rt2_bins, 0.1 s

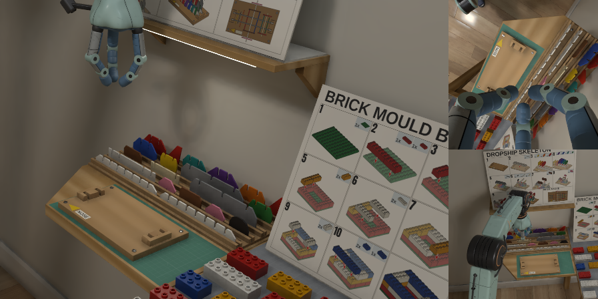R 486 77 1008, 0 0 -100, 87 48 0, 16, tips 0 -15 146, 14 8 146, -14 8 147. Base. Camera 338 -958 1322, 31 87 -39, 95 -29 10

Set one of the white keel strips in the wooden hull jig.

0 129 128 121 128 128 128 227 128 128 128 128 128 128 128 128 128 128 128 128
